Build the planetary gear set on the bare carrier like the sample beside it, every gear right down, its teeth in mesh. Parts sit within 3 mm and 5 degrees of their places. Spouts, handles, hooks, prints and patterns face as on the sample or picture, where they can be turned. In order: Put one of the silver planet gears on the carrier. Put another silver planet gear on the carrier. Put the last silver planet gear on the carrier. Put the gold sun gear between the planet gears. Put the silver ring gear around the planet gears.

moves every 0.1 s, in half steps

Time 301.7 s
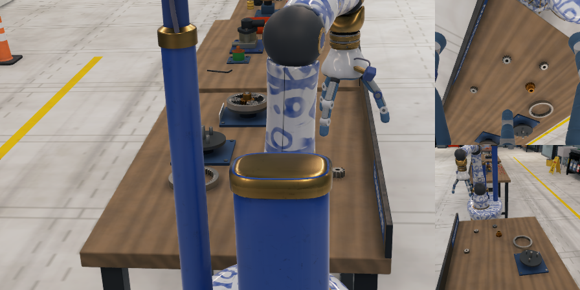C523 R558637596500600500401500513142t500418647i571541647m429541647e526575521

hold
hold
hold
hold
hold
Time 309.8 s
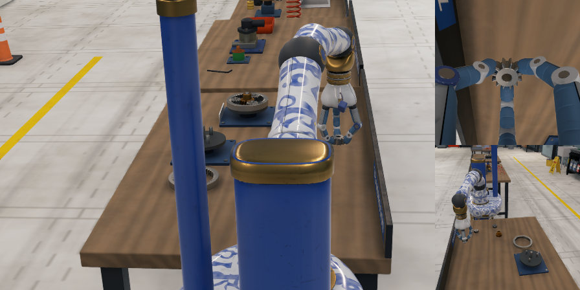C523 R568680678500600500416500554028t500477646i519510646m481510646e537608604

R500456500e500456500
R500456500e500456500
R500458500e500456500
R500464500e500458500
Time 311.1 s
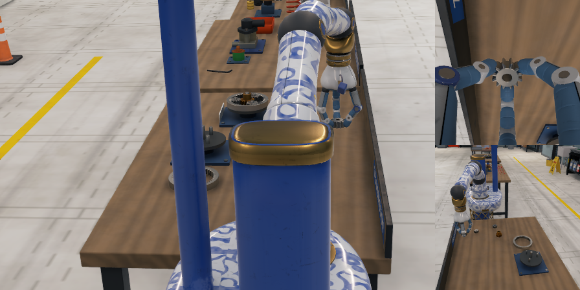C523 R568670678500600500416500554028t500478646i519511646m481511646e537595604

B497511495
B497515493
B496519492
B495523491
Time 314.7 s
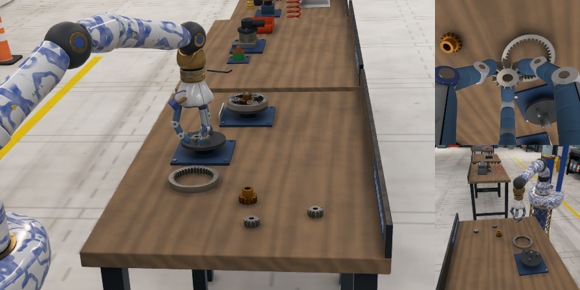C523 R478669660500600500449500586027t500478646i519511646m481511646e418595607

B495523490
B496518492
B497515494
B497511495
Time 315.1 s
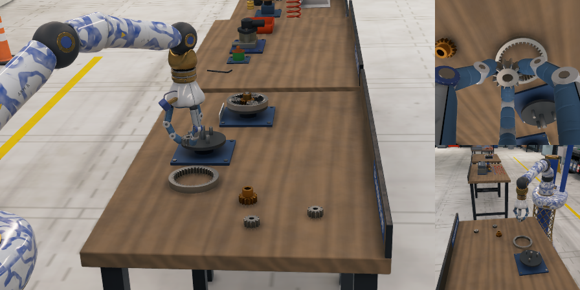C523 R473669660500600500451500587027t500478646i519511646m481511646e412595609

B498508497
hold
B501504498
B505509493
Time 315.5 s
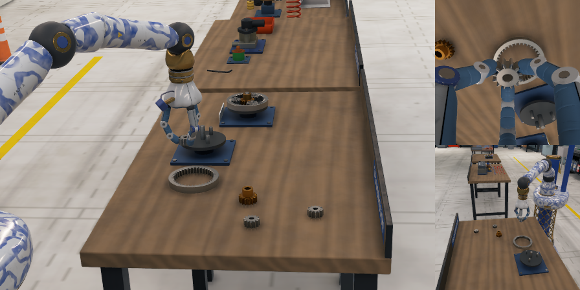C523 R472670661500600500451500587027t500478646i519511646m481511646e410595610

B510519487
B515528481
B520536476
B524542470
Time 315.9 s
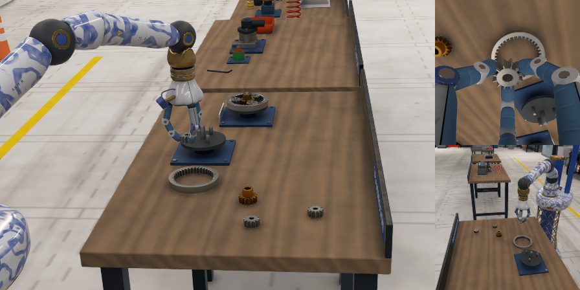C523 R473669665500600500456500590027t500478646i519511646m481511646e408595617

B528549466
B530554462
B533558460
B535560458
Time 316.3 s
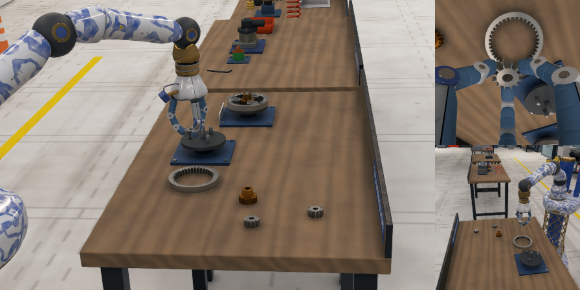C523 R475669675500600500466500594027t500478646i519511646m481511646e406595634

B536562457
B536563456
B534560458
B533558460
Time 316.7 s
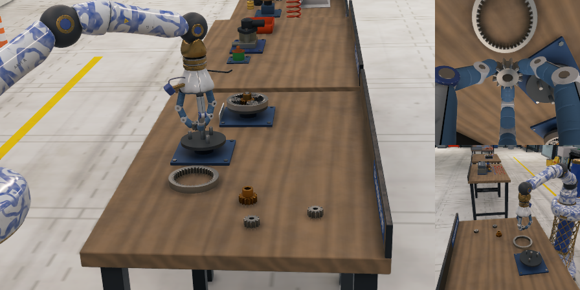C523 R479669686500600500478500597027t500478646i519511646m481511646e406595654

B531555462
B528550465
B524543470
B520536475
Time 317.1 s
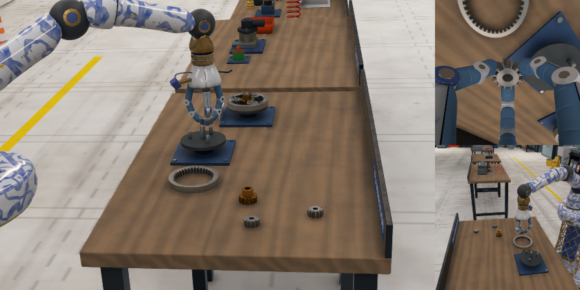C523 R484670695500600500488500599027t500478646i519511646m481511646e407595671

B516528481
B511520486
B506510493
Rt500517492i475489486
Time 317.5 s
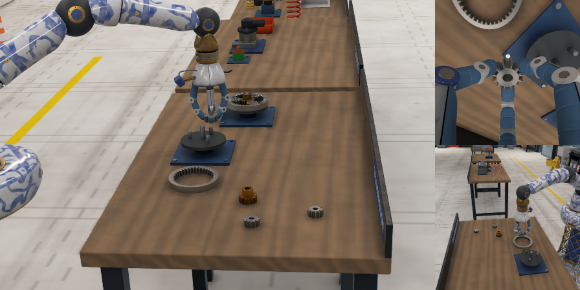C523 R486670698500600500492500600027t500478646i519511646m481511646e409595677

hold
hold
hold
hold
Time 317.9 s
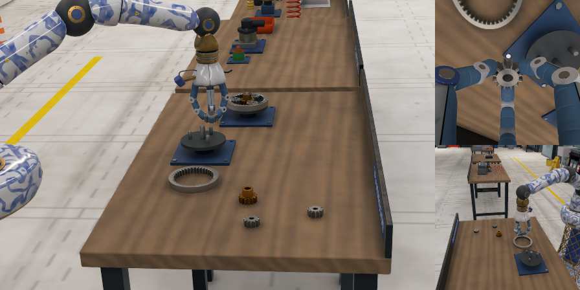C523 R486670698500600500492500600027t500478646i519511646m481511646e409595677

B504501499
B510503497
B518506494
B525508492
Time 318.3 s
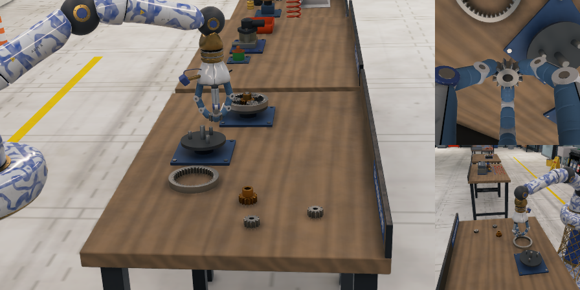C523 R490669700500600500493500600027t500478646i519511646m481511646e412595680

B530510491
B534511490
B539512488
B542512487
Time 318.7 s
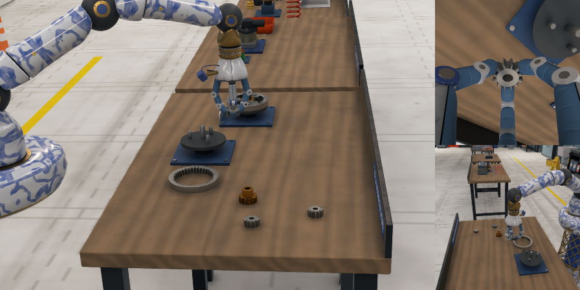C523 R503669707500600500496500600027t500478646i519511646m481511646e423595688

B542513487
B540513487
B538512488
B535511489
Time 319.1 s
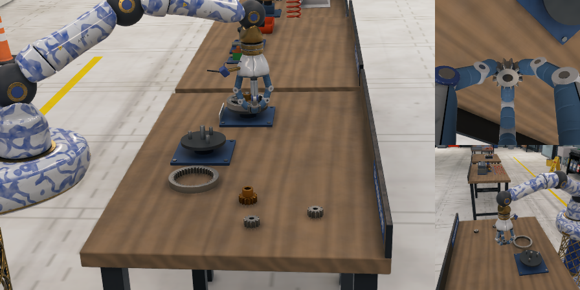C523 R517670713500600500500500600027t500478646i519511646m481511646e437595697

B529509491
B524508493
B517505495
B510503497
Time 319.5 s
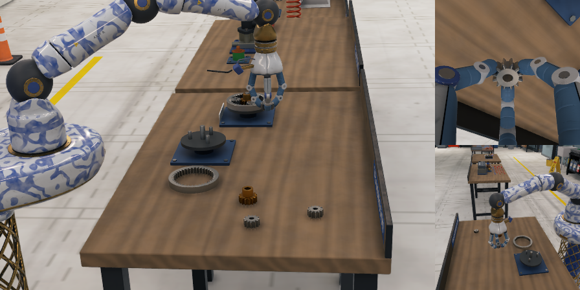C523 R525670717500600500502500600027t500478646i519511646m481511646e446595703

B505501498
B508501497
B516501493
B525502489
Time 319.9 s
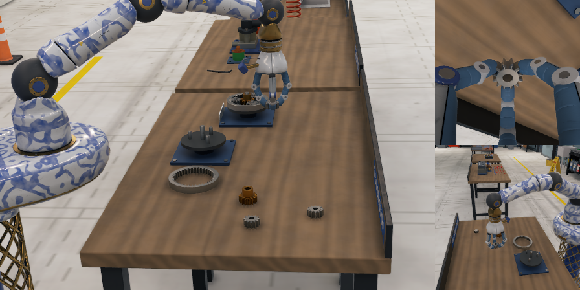C523 R530669716500600500503500600027t500478646i519511646m481511646e449594704

B532503486
B536503484
B537503484
B535502485
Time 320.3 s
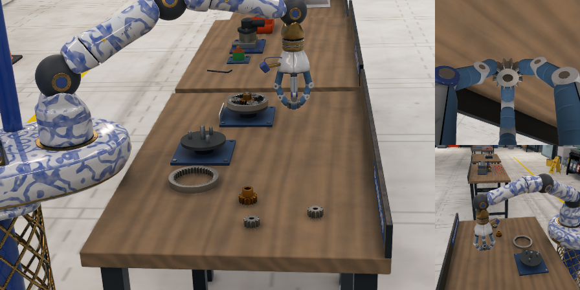C523 R545670716500600500508500600027t500478646i519511646m481511646e463595707

B530502487
B522502490
B513502494
hold
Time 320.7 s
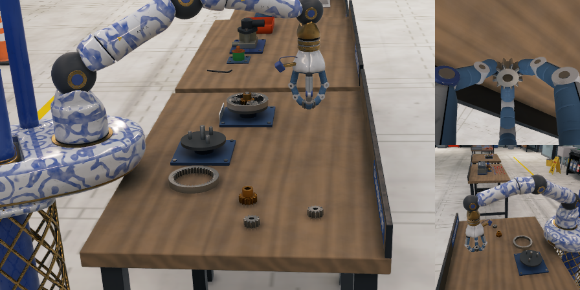C523 R553670716500600500510500599027t500478646i519511646m481511646e473595709

hold
hold
hold
R482500506500510500500
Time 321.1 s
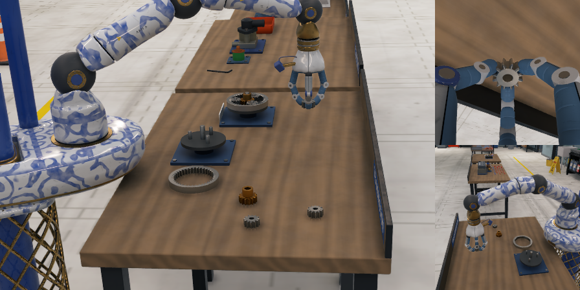C523 R553670716500600500511500599027t500478646i518511646m481511646e473595709

R462500509500522500500
R445498513500532500500
R440498515500538500500
R437498515500538500500
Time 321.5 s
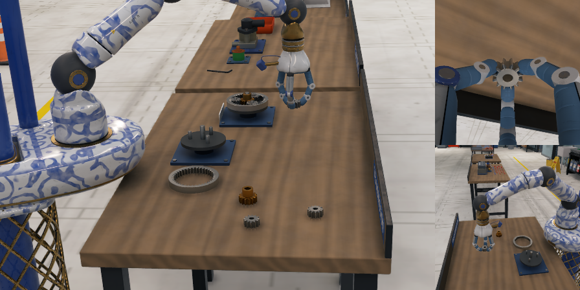C523 R541670718500600500534500594027t500478646i518511646m481511646e465585713

R437498515499538502500
R437500515499538502500
R437500515499540502500
R435500514499540502500
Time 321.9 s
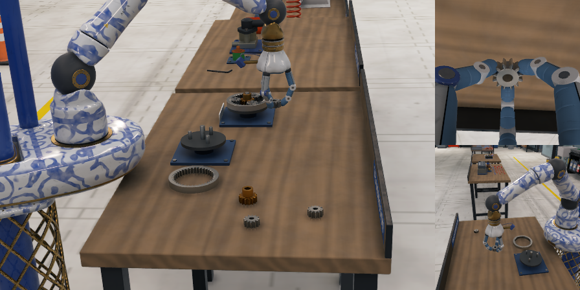C523 R528670722500600500559500581027t500478646i518511646m481511646e455576716

R435500514499538502500
R437500515500538500500
R437500515500538500500
R437500515499538502500
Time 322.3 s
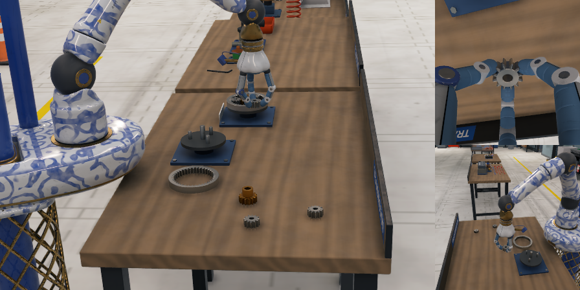C523 R515671725500600500579499562027t500478646i518511646m481511646e445569719

R439500517499538502500e456480515
R440500515499538502500
R437500515500538500500
R435504514500538500500
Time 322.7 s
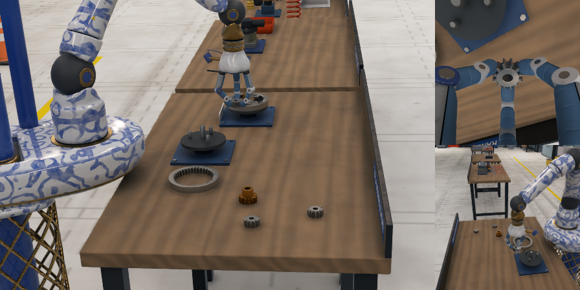C523 R502671728501600500593499538027t500478646i518511646m481511646e436564721

R437508515499538502500i476488485m525489486
R440512515499540502500
R442518514499538502500
R448530513500538500500
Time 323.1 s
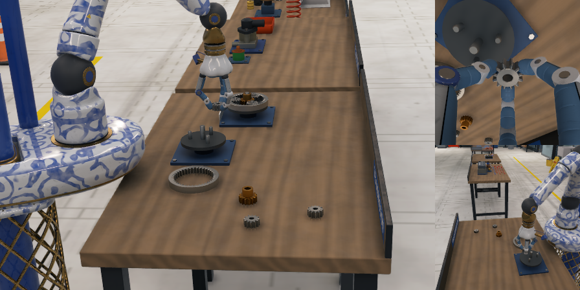C523 R491674731500600500599500514027t500478646i519511646m481511646e428561721

R457540509500538500500
R473546507500534500500
R487542502500528500500
R497526501500516500500
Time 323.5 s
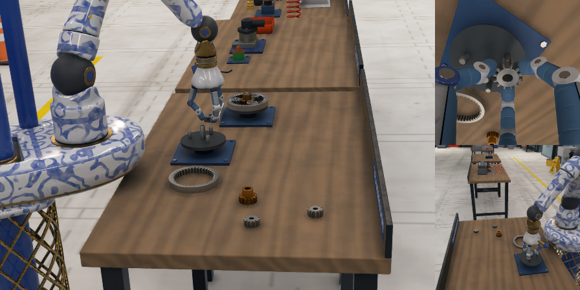C523 R484684733500600500599500488027t500478646i519511646m481511646e427563725

hold
R500498500
hold
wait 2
R500502500
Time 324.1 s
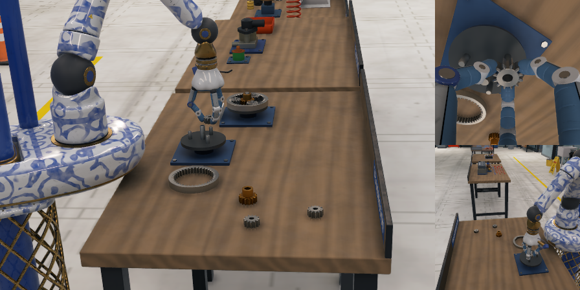C523 R485684733500600500599500487027t500478646i519511646m481511646e428563726

R500506500
R500510500
R500510500501502498500
R500512500
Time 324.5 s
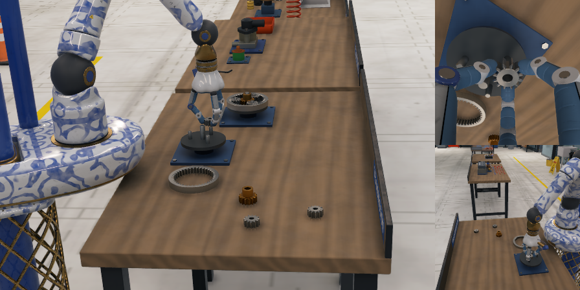C523 R485686733501600500599499486027t500478646i519511646m481511646e428564727

R498510499
R501510498
R500510500
R500512500
